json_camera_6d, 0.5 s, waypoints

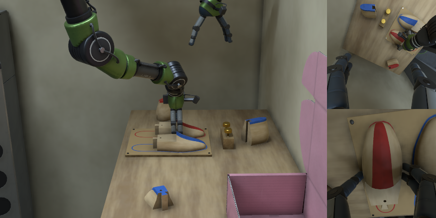R 51 73 1684, 6 94 34, -4 34 -94, 79, tips 0 -47 145, 12 51 146, -12 47 147. L 170 -250 1660, 1 94 34, -93 14 -35, 126, tips 0 75 145, 12 -74 147, -12 -74 147. Base. Camera 669, -2 -94 -34
{"right": {"position": [0.051, 0.073, 1.684], "rotation": [0.998, -0.040, -0.055, -0.038, 0.341, -0.939], "gripper": 0.079, "thumb": [0.000, -0.047, 0.145], "index": [0.012, 0.051, 0.146], "middle": [-0.012, 0.047, 0.147]}, "left": {"position": [0.170, -0.250, 1.660], "rotation": [0.374, 0.310, -0.874, -0.927, 0.136, -0.349], "gripper": 0.126, "thumb": [0.000, 0.075, 0.145], "index": [0.012, -0.074, 0.147], "middle": [-0.012, -0.074, 0.147]}, "base": [0.000, 0.000, 0.000]}

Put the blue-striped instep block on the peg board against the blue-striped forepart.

{"right": {"position": [0.050, 0.053, 1.674], "rotation": [0.998, -0.038, -0.056, -0.040, 0.340, -0.940], "gripper": 0.092, "thumb": [0.000, -0.054, 0.146], "index": [0.012, 0.055, 0.146], "middle": [-0.012, 0.054, 0.147]}, "left": {"position": [0.170, -0.250, 1.661], "rotation": [0.374, 0.311, -0.874, -0.927, 0.135, -0.349], "gripper": 0.126, "thumb": [0.000, 0.075, 0.145], "index": [0.012, -0.074, 0.147], "middle": [-0.012, -0.074, 0.147]}, "base": [0.000, 0.000, 0.000]}
